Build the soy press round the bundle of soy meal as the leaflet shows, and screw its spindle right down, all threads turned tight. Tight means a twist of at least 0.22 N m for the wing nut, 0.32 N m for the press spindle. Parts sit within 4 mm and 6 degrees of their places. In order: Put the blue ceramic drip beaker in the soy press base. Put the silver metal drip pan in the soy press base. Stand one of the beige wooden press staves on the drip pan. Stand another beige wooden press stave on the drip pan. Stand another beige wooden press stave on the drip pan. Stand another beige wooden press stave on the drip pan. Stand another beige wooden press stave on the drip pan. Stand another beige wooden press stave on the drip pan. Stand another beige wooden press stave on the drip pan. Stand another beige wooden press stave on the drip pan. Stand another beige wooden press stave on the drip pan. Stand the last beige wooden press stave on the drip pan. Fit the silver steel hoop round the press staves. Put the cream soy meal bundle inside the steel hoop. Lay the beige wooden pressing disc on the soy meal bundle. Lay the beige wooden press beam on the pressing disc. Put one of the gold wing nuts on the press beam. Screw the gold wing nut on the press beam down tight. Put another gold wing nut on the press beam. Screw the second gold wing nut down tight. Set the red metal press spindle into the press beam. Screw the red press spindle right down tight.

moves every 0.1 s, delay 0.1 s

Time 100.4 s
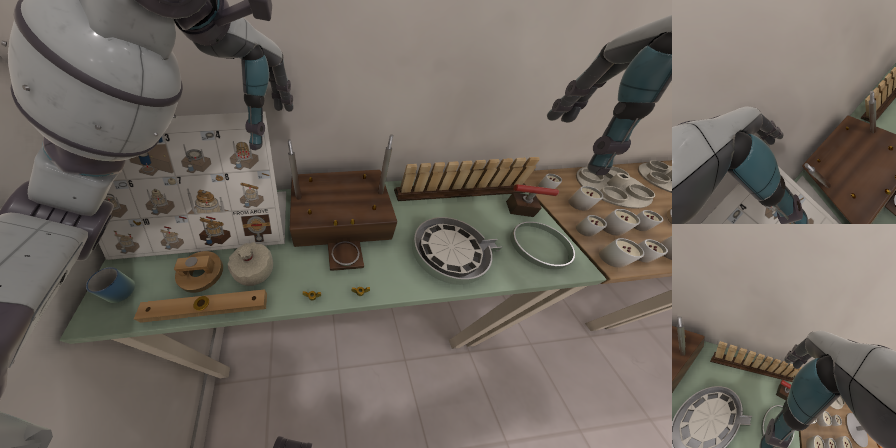C551 R591548332500600501522499598119t521486652i530630654m506630655e661546236 L470559360500600499478499403119t521514652i530370654m506370654e381581316 E513551

hold
E491501
E468503
E436507
E402510
E375513
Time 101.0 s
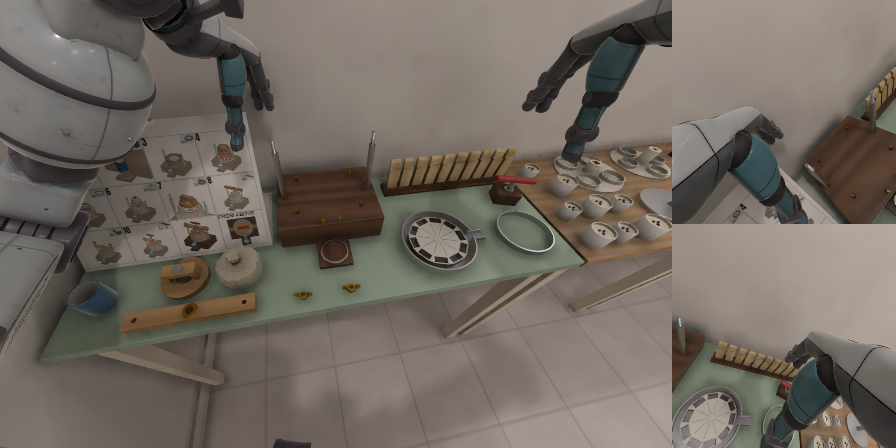C552 R584548338500600501515499599119t521486652i530630654m506630655e661545247 L461559358500600499484499401119t521514652i530370654m506370654e376581308 E509551

E359515
E356515
E367514
E391512
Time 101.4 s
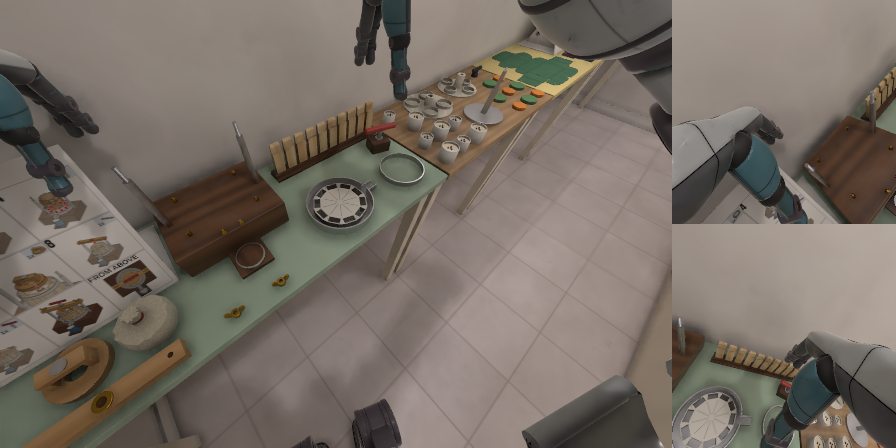C555 R509547368500600501457499590119t521486652i530630654m506630655e624544335 L396557315500600499542499409119t521514652i530370654m506370654e354579226 E475555

E425508
hold
hold
hold
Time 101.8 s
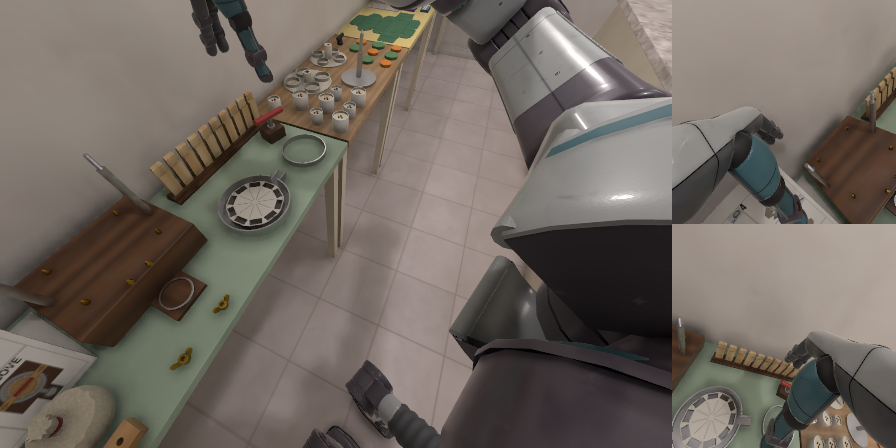C558 R457546362500600500426499568119t521486652i530630654m506630655e575543375 L372557271500600499573499432119t521514652i530370654m506370654e366579172 E452557

hold
hold
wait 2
B500499501
B500497503
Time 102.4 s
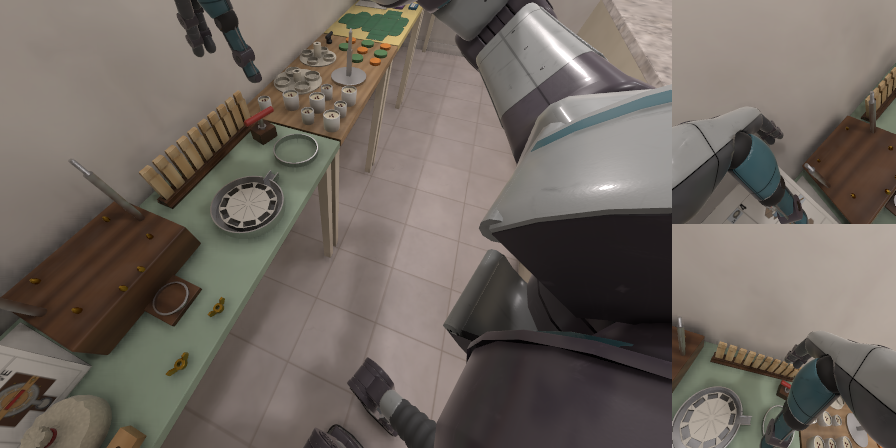C558 R454546361500600500425499566119t521486652i530630654m506630655e572543377 L372557268500600499575499433119t521514652i530370654m506370654e368579169 E451557

B501493505
B501488508
B502484512
B502481515
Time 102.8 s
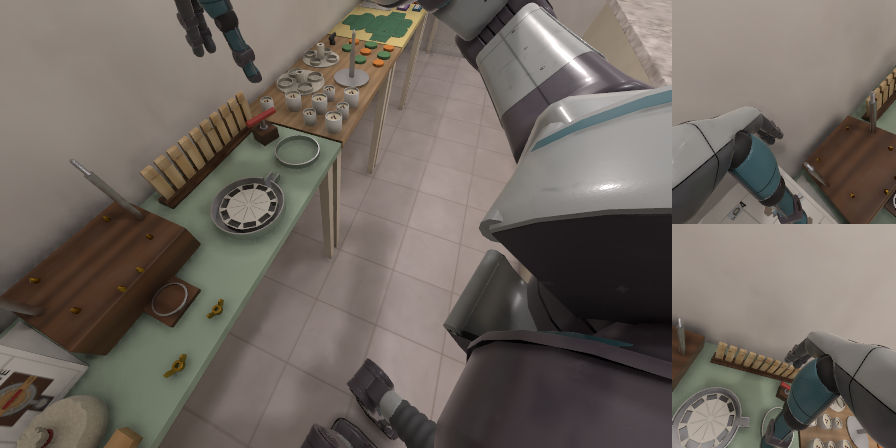C558 R454546361500600501425499566119t521486652i530630654m506630655e573543376 L372557268500600500575499433119t521514652i530370654m506370654e367579170 E451557

B502477517
B502474519
B503471521
B504469523
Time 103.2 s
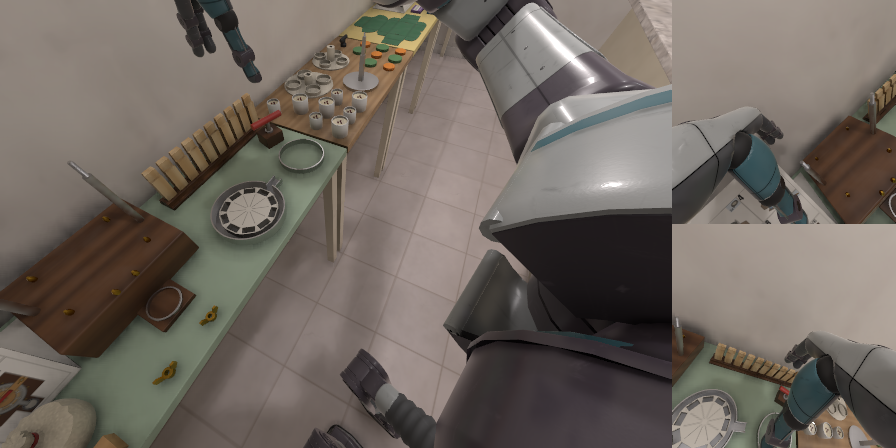C558 R454546361500600501425499566119t521486652i530630654m506630655e572543377 L372557268500600500575499433119t521514652i530370654m506370654e368579170 E451557

B504467525
B504465527
B504463529
B504461529
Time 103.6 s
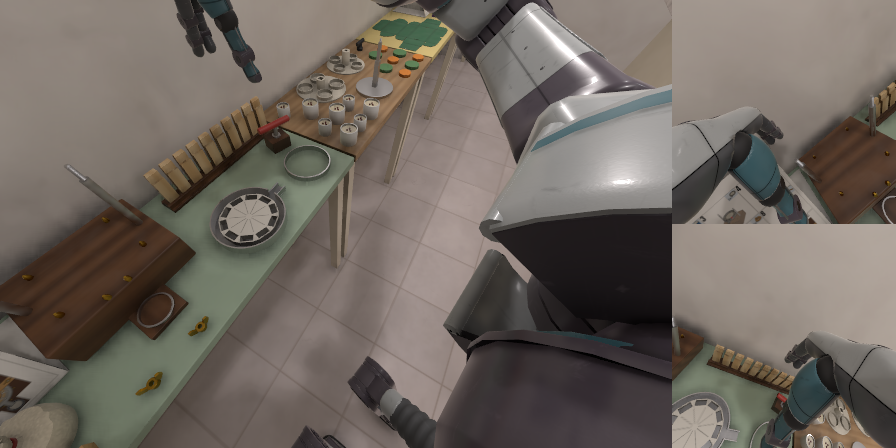C558 R454546361500600500425499566119t521486652i530630654m506630655e573543375 L372557268500600500575499433119t521514652i530370654m506370654e366579170 E451557

B505461529
B505461529
B505461530
B504461530
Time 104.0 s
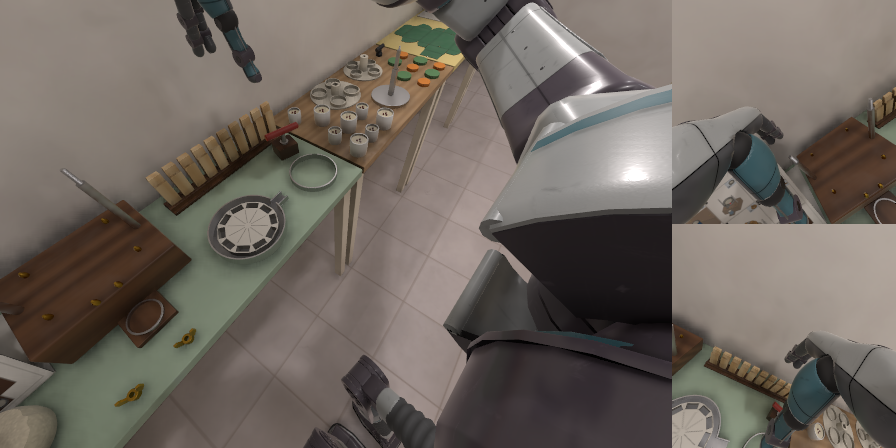C558 R454546361500600500425499566119t521486652i530630654m506630655e573543374 L372557268500600500575499433119t521514652i530370654m506370654e366579169 E451557

B504462529
B504463528
B504465526
B504467525
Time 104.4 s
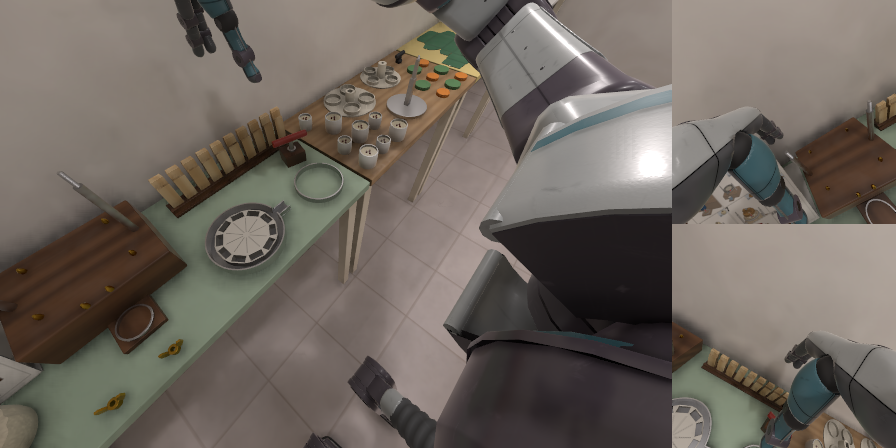C558 R454546361500600500425499566119t521486652i530630654m506630655e573543375 L372556268500600500575500433119t521514652i530370654m506370654e366579169 E451557

B503469523
B503472521
B503475519
B502479516
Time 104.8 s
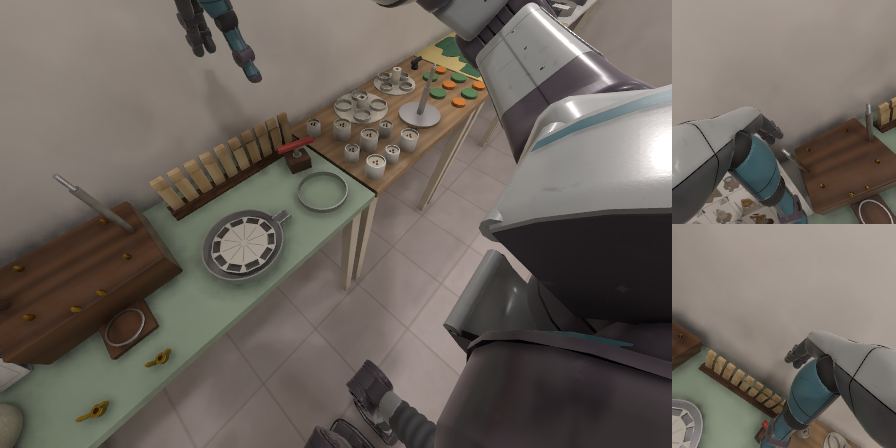C558 R454546361500600500425499566119t521486652i530630654m506630655e572543375 L372557268500600500575499433119t521514652i530370654m506370654e366579169 E451557

B502482514
B501486511
B501489508
B500493505
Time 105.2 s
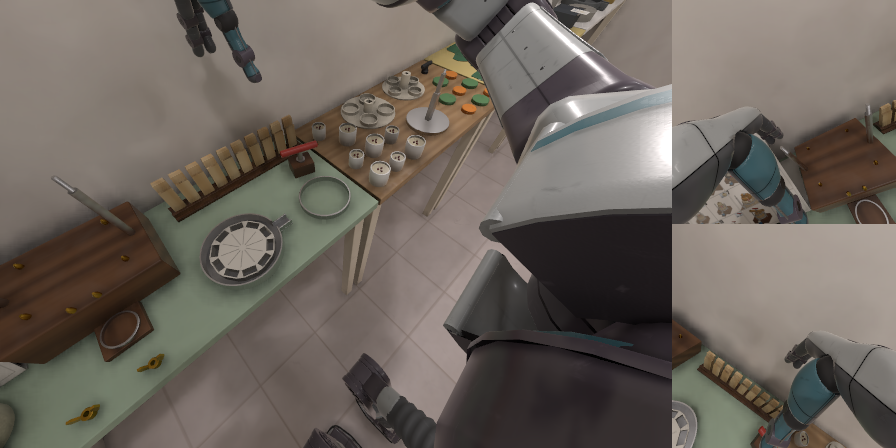C558 R454546361500600500425499566119t521486652i530630654m506630655e572543376 L372557268500600499575499433119t521514652i530370654m506370654e367579169 E451557

hold
hold
hold
hold
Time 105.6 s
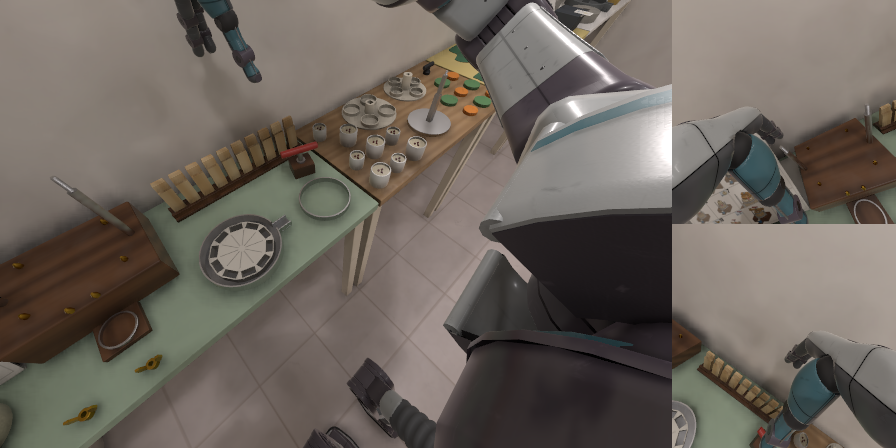C558 R454546361500600500425499566119t521486652i530630654m506630655e572543377 L372557268500600499575499433119t521514652i530370654m506370654e368579169 E451557

R500501501
Re502497499 L500501501e502498497
R500501500e504495498 L500501500e503497495
Re505493498 Le504496494
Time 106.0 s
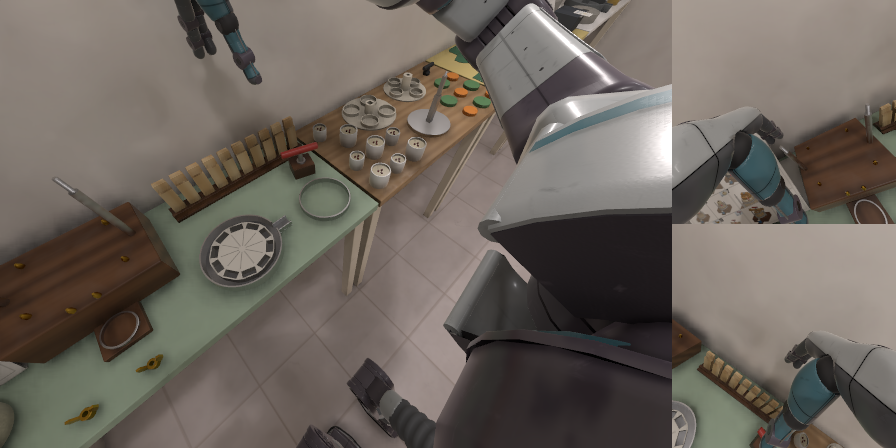C558 R454547361499600500425499566119t521486652i530630654m506630655e572544376 L371558268500600499575499433119t521514652i530370654m506370654e368580169 E451557

Re505493498 Le504496493
Re506492497 Le505493492
Re506491497 Le506493491
Re507489497 L500501500e506492490
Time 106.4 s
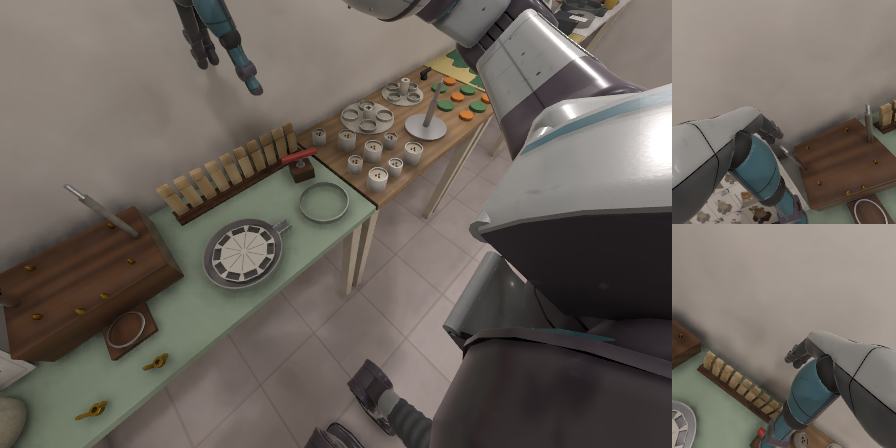C558 R453553362500600500425499566119t521486652i530630654m506630655e573546377 L371563269500600499575499434119t521514652i530370654m506370654e368582167 E451557

R501502500e508487497 L500502500e507491489
Re509486496 L500501500e508489488
Re508485496 Le509488487
Re508485496 Le509488487
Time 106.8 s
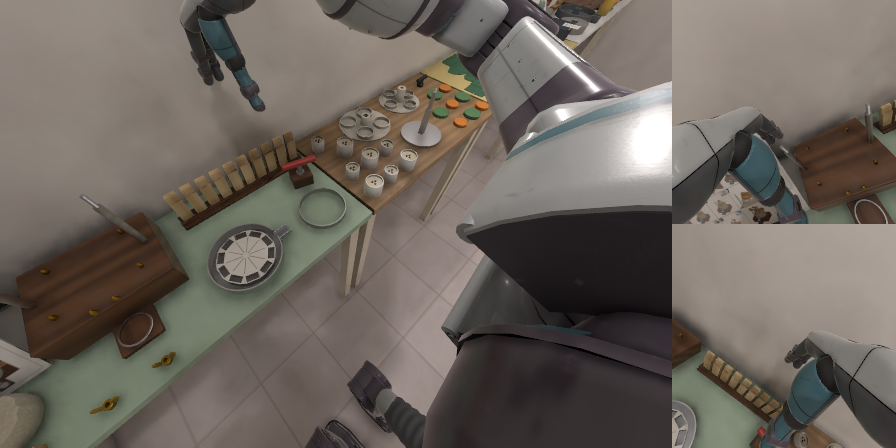C558 R452560363500600500425499566119t521486652i530630654m506630655e575548376 L369570270500600499575499434119t521514652i530370654m506370654e370585164 E451557

Re508484496 L500501500e509487487
Re508483496 Le509486487
R500501500e507483495 Le509486488
Re507484495 Le509486488
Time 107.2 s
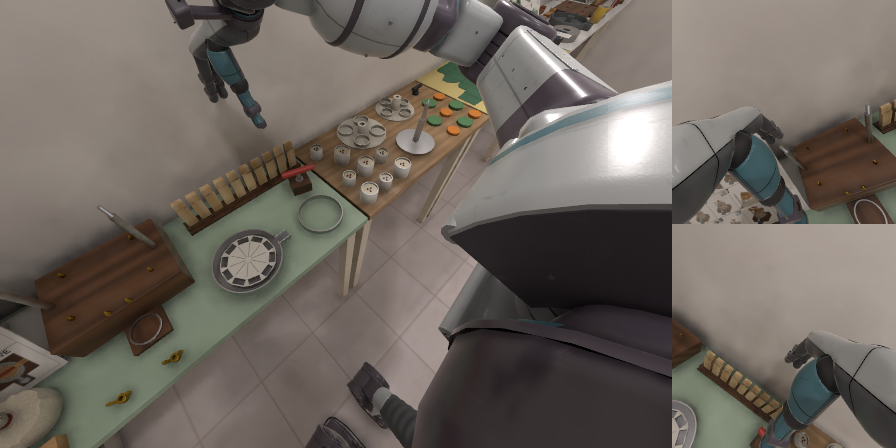C558 R449571365500600500425500566119t521486652i530630654m506630655e576552376 L367581272500600499575499433119t521514652i530370654m506370654e371590161 E451557

Re507484495 Le509485488
Re507483495 Le510485488
Re507482495 Le510484488
Re506482494 Le510483489
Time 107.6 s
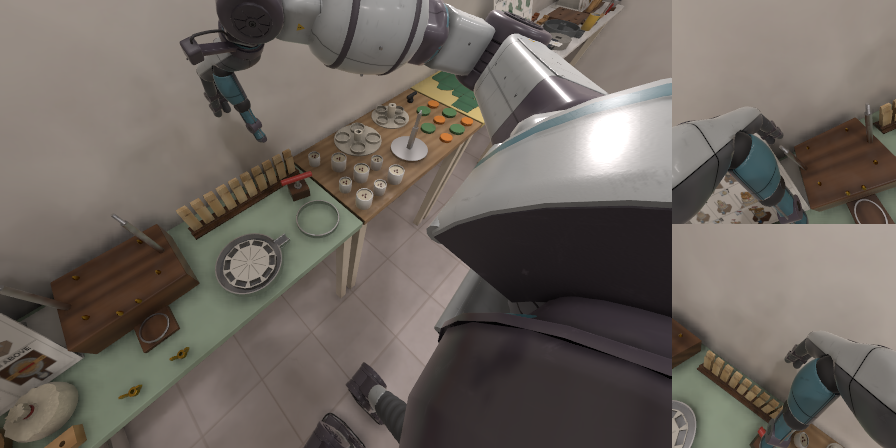C558 R447581367500600500425500566119t521486652i530630654m506630655e576555377 L364591274501600499575499433119t521514652i530370654m506370654e372594158 E451557

Re506482494 Le511483489
Re506481494 L500500500e511481489
R501500500e506481493 L500500500e511480489
Re505482493 Le511481490
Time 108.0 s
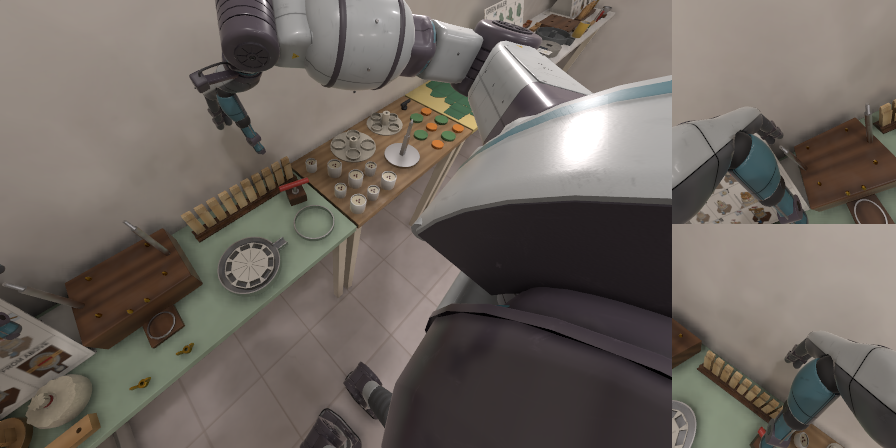C558 R443590370500600500425500566119t521486652i530630654m506630655e575557377 L361601278501600499575499433119t521514652i530370654m506370654e373596157 E451557

Re504485494 L500499500e509484492
R500499500e503489495 Le507488494
R500499500e502492497 L500499500e505492496
Re502493497 Le504493497
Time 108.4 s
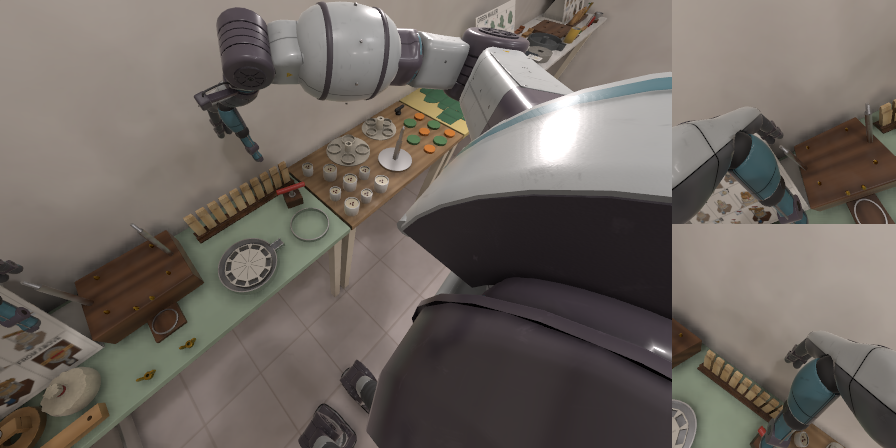C558 R438600375500600500425500566119t521486652i530630654m506630655e572560379 L356610282501600499575499433119t521514652i530370654m506370654e372599158 E451557

R500498500 L500498500
R500497500
hold
L499498500
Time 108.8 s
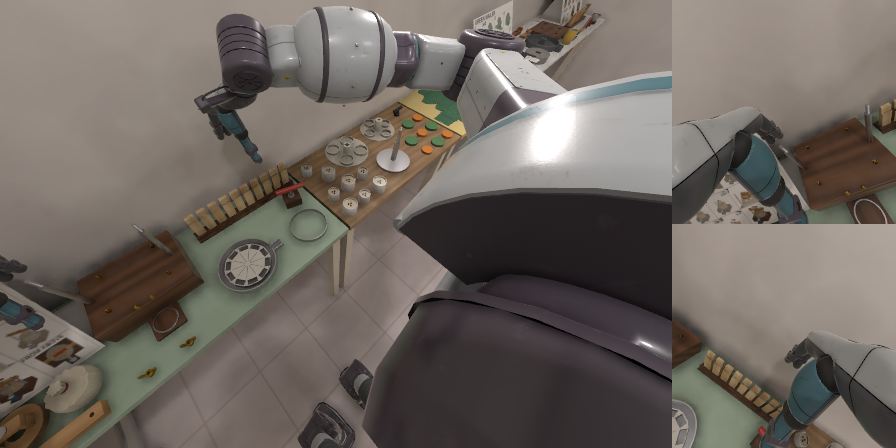C558 R438602375500600500425500566119t521486652i530630654m506630655e571560379 L355612283501600499575499433119t521514652i530370654m506370654e372599158 E451557

hold
R500499500 L500499500
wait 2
R500501498499500500500
R501504495496501501500
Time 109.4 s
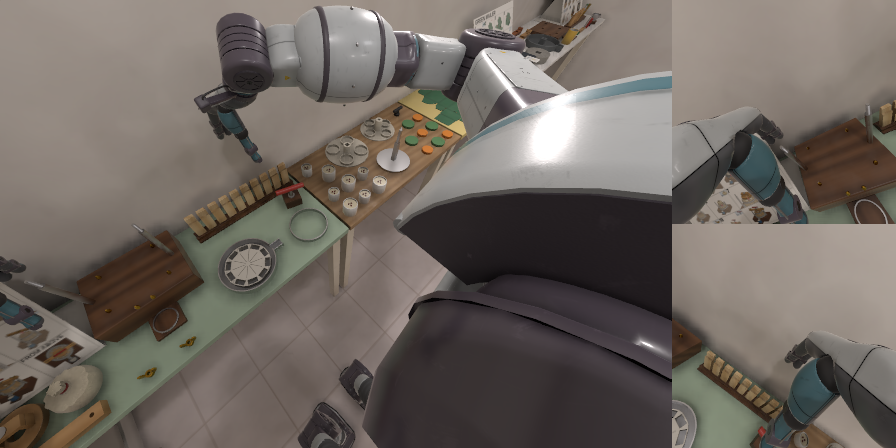C558 R438601375500600500425499566119t521486652i530630654m506630655e571560379 L355612283501600499575499433119t521514652i530370654m506370654e372599158 E451557

R502507492494501502500
R503509489492502503500
R504511486490502503500
R505512482487503504500
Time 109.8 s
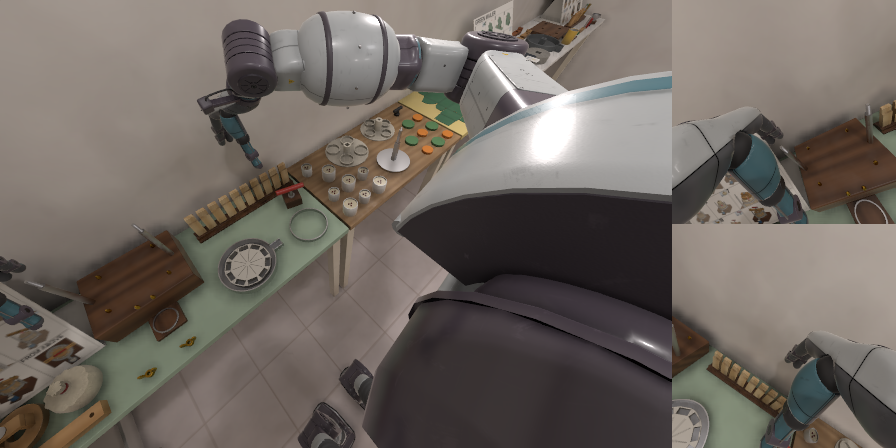C558 R438604372497600492426503567119t521486652i530630654m506630655e574561379 L355612283501600500575499433119t521514652i530370654m506370654e372599158 E451557

R506514479485504504500
R507514477483505505500
R508514475480506505500
R508512473478508505500
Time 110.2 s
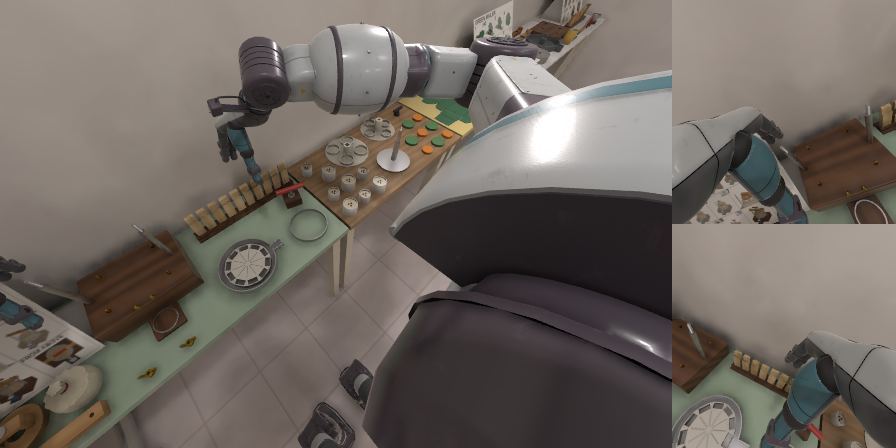C558 R440610362490596472429513569119t521486652i530630654m506630655e579562377 L355612283501600500575499433119t521514652i530370654m506370654e372599158 E451557

R509510472476509505500
R509508472475510505500
R510506472473512505500
R510503473472514504500
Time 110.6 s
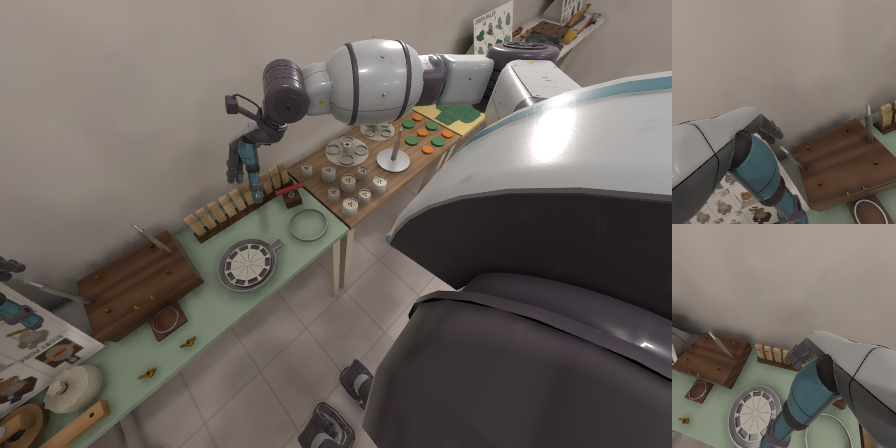C558 R443614349479580444437532570119t521486652i530630654m506630655e588563373 L355612283501600500575499433119t521514652i530370654m506370654e372599158 E451557

R510500476471515504500e524499488
R509497479470517503500
R509495482469519502500
R509494487468520502500
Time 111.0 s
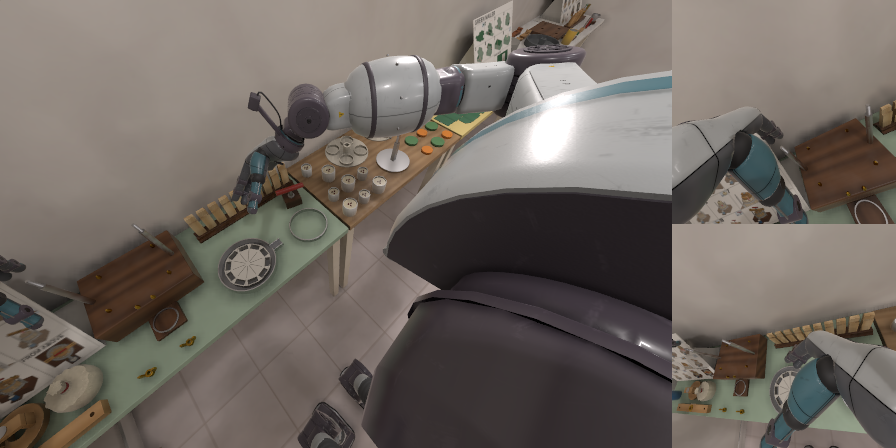C558 R446614338460550423449558564119t521486652i530630654m506630655e597562369 L355612283500600500575499433119t521514652i530370654m506370654e372599158 E451557

R509493493468521501500
R509493498468522500500e522489489
R509493502469523499500
R509495507469523498500
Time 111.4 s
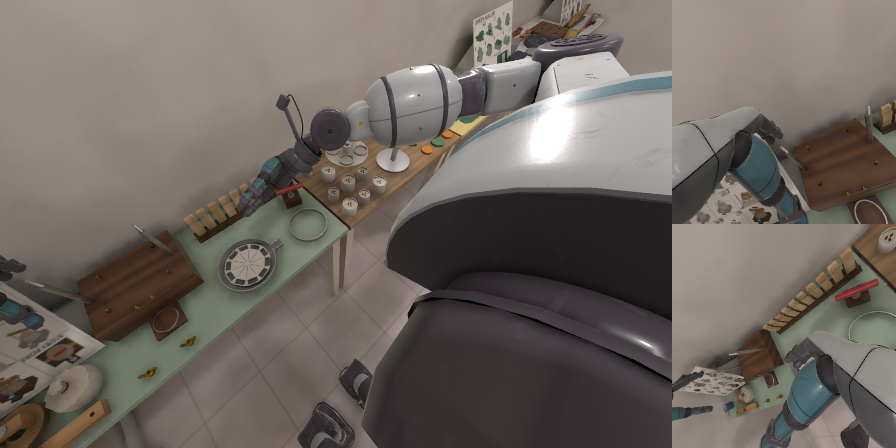C558 R449609334435512425465583544119t521486652i530630654m506630655e606557365 L355612283501600500575499433119t521514652i530370654m506370654e372599158 E451557

R509497513470524498500
R511501516471525497500
R512503518472525496500
R514506521473525496500
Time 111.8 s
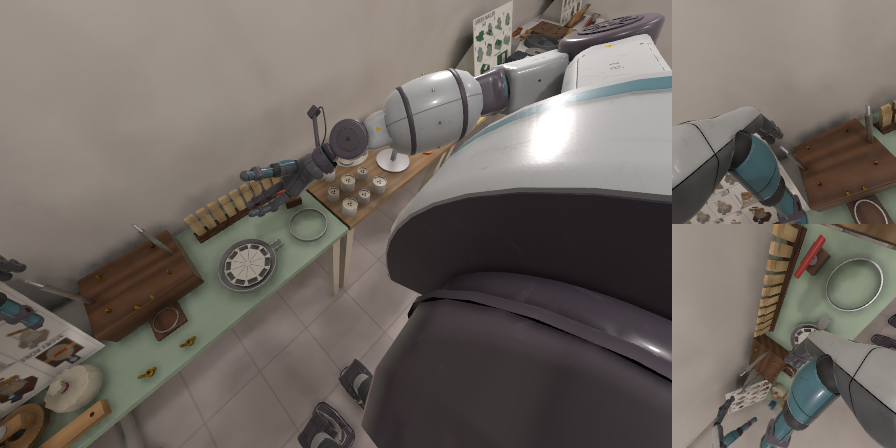C558 R452607340413487453478597513119t521486652i530630654m506630655e613549361 L355612283501600500575499433119t521514652i530370654m506370654e372599158 E451557

R515509522475525496500
R517512522476524495500
R518513522478523495500e504480497 Le500501500
R520515522480523495500
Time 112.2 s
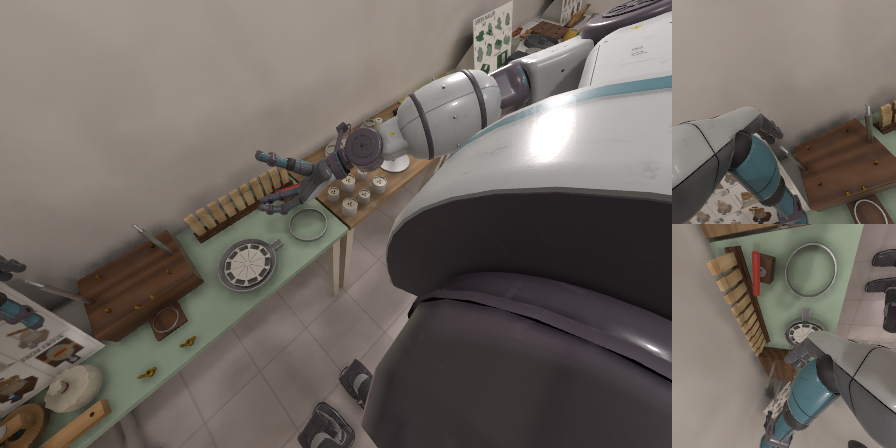C558 R457610351402482493483597482119t521486652i530630654m506630655e616542359 L355612283501600500575499433119t521514652i530370654m506370654e372599158 E451557

R524518523479525494500
R526519522480525494500
R523517517484521495500
R521516514487518495500e497486501
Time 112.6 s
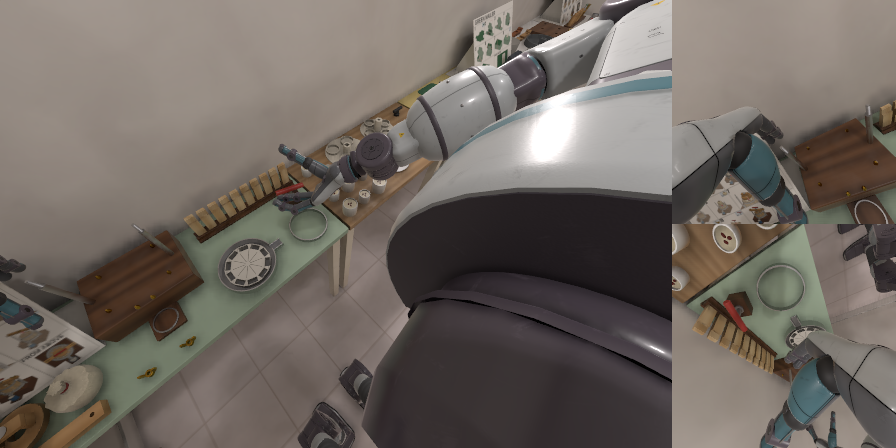C558 R467617361405492529480590461119t521486652i530630654m506630655e617534358 L355612283500600500575499433119t521514652i530370654m506370654e372599158 E451557

R520515512489516496500e497485502
R519514510490514496500
R517511508492513496500
R515510507493511497500
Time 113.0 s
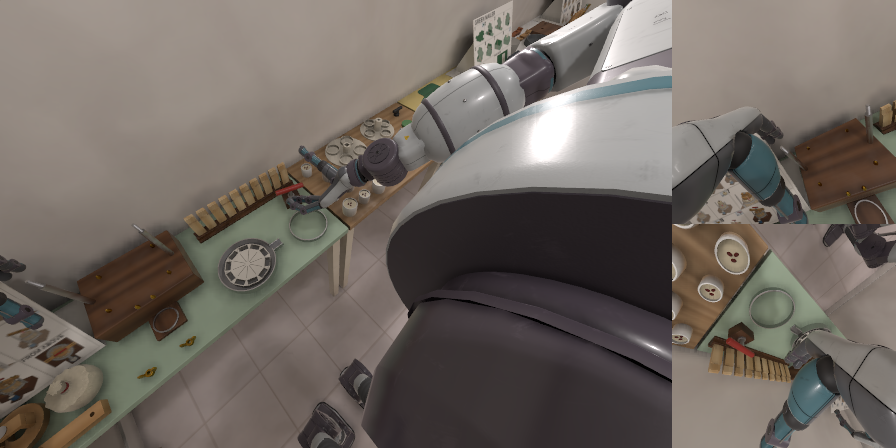C558 R475624368414504551475583451119t521486652i530630654m506630655e616529359 L355612283500600500575499433119t521514652i530370654m506370654e372599158 E451557

R512508505495508498500
R509505503496506498500
R506503502498504498500
R502501501499502499500
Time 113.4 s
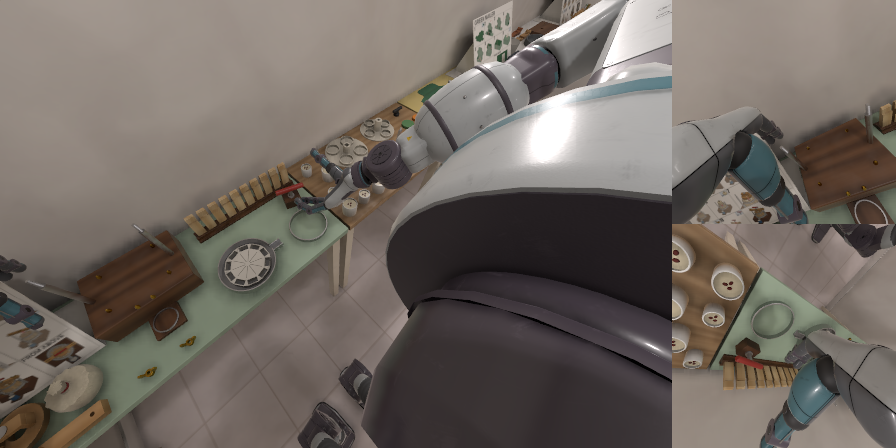C558 R480628370421511561471580448119t521486652i530630654m506630655e616526359 L355612283500600500575499433119t521514652i530370654m506370654e372599158 E451557

hold
hold
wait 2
R499500501499501501500
R496499502498503502500
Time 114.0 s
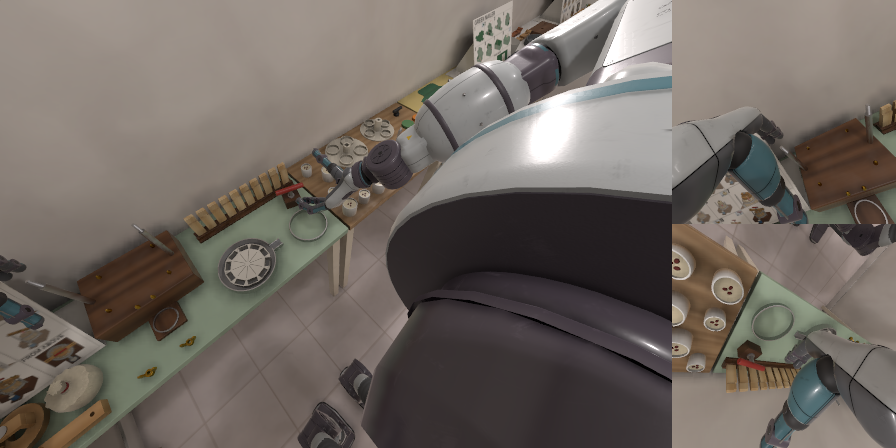C558 R482628371423513563471580447119t521486652i530630654m506630655e615526359 L355612283500600500575499433119t521514652i530370654m506370654e372599158 E451557

R493497504497505503500
R491496505496507504500e498512502
R489495507495510506500e499516503
R488495508494512507500
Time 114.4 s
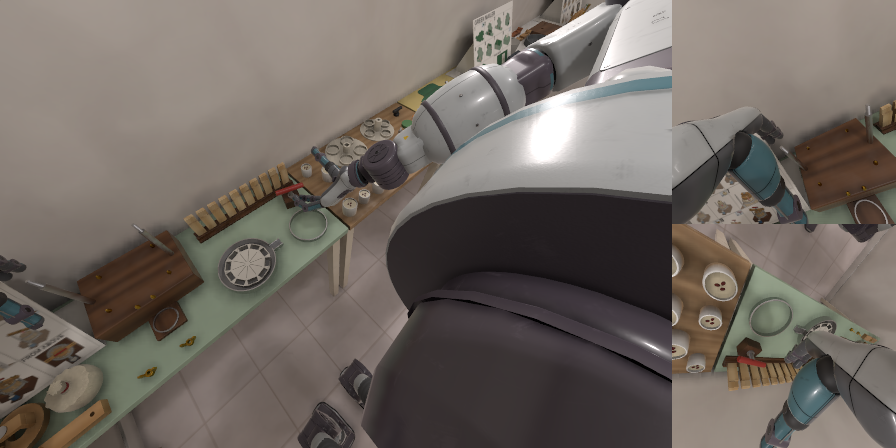C558 R479627372427513567464576446119t521486652i530630654m506630655e616529359 L355612283500600500575499433119t521514652i530370654m506370654e372599158 E451557

R487493509492513508500
R487494509490514508500
R486493510489516509500
R486493511488518510500
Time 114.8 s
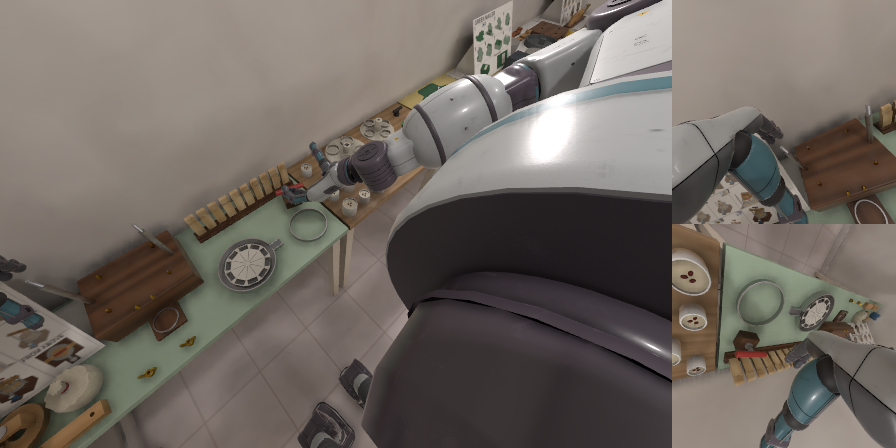C558 R475625376438514577448567446119t521486652i530630654m506630655e616539359 L355612283500600500575499433119t521514652i530370654m506370654e372599158 E451557

R488494511487519510500
R490495510485519510500e500539495
R491496508484520511500
R494498507482521511500e498545491
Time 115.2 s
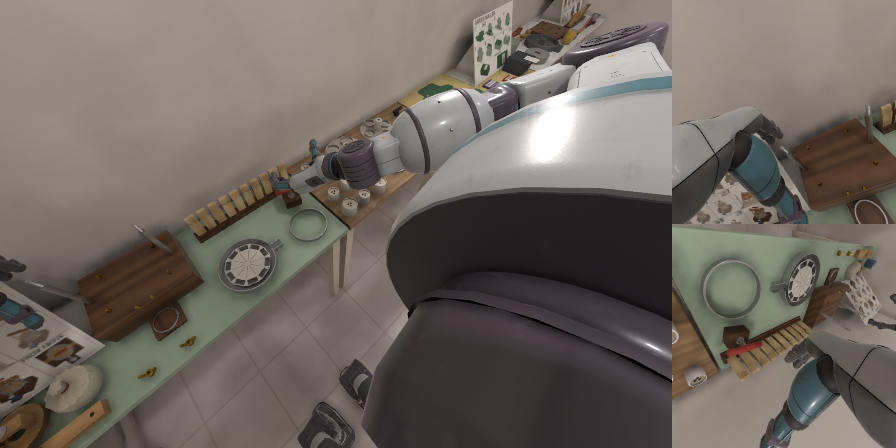C558 R470622382460524588424545453119t521486652i530630654m506630654e616555358 L355612283500600500575499433119t521514652i530370654m506370654e372599158 E451557

R494497506481521511500e495544491
R496500503480521510500e494545489
R498502500479521509500e492547487
R499502498479520509500e492546486
